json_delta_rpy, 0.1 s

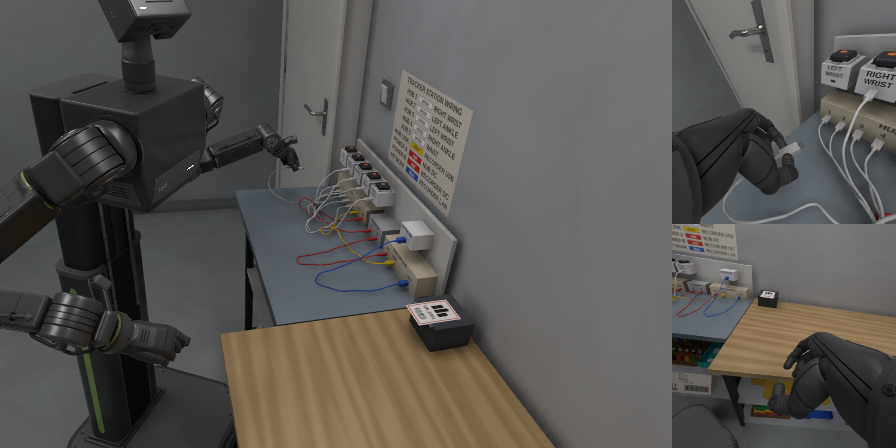R 270 -320 181, -13 51 -85, 97 26 1, 11, tips 14 22 91, 15 56 91, 5 36 62, -8 34 55, -18 33 50. L 204 661 121, 48 8 -87, 18 -98 1, 3, tips 15 -28 90, 16 -48 92, 6 -38 53, -8 -36 47, -18 -35 43. Base. Camera 670 -906 843, -17 85 -49, 96 25 10

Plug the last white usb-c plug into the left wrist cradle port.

{"left": {"position": {"x": 7.4, "y": 17.5, "z": 0.9}, "rotation": {"roll": -0.1, "pitch": -0.1, "yaw": 2.8}, "grip": 0.00}}
